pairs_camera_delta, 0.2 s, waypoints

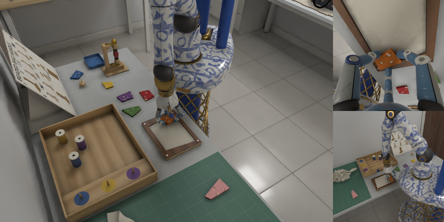R 8 29 1077, 7 67 74, -94 -20 26, 44, tips 0 -29 146, 25 15 146, -28 16 147. Base. Camera 808, 0 -71 -70

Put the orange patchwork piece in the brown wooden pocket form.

position x=+0 y=+2 z=+2 rotation rx=+0.0 ry=+0.3 rz=-0.3 grip=-15 thumb thumb_x=+0 thumb_y=+3 thumb_z=-1 index index_x=-2 index_y=-1 index_z=+0 middle middle_x=+4 middle_y=-3 middle_z=-1
